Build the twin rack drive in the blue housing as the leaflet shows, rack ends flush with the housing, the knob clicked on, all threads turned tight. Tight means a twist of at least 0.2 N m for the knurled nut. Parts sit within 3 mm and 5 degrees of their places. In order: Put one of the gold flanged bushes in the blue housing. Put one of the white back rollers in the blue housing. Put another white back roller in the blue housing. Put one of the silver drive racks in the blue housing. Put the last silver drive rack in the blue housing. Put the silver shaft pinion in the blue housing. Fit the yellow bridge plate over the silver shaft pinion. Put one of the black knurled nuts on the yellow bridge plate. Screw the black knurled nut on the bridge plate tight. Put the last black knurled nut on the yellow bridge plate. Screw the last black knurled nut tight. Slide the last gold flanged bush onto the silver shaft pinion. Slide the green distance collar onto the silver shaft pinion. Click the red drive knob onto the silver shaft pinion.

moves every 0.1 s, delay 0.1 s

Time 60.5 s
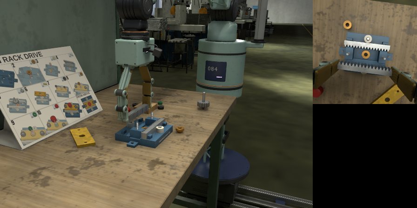C517 R484579483500600500459500409150e530428570

R499506500
R500504500
hold
R500499500500500501500
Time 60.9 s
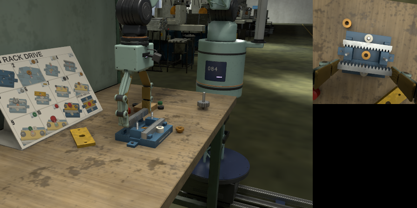C517 R484582482501600500459500409150e530431569

hold
hold
hold
R500500500
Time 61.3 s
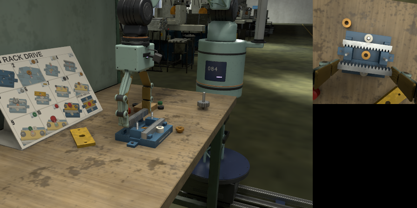C517 R484582482500600500459500409150e530431569

R500502500
R500504500
R500504500
R500504500
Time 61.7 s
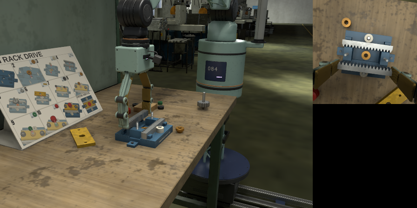C517 R484584482500600500459500409150e530432568

R500504500
R500505500
R500505500
R500504500
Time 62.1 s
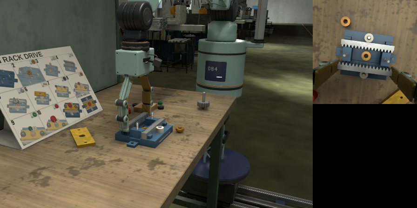C517 R484586482500600500459500409150e529433568

R500503500
R500504500
R500504500
R500502500
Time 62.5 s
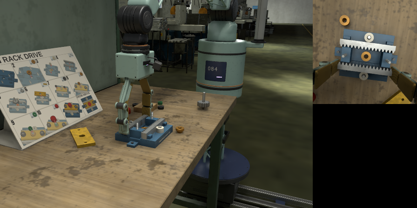C517 R484589482500600500459500409150e529435567

hold
hold
hold
R500500501500500500512
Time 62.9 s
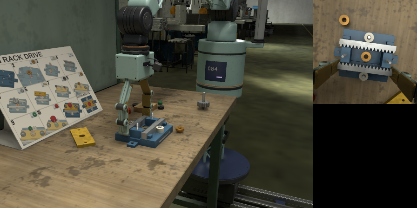C517 R484589482500600500459500409150e529435567

hold
hold
hold
R500496500
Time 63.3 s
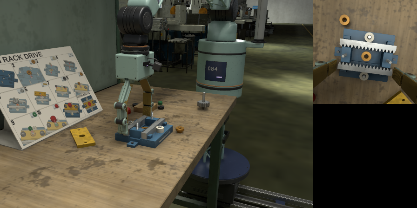C517 R484589483500600500459500409162e529435567

R500487500
R501484500
hold
R500499500
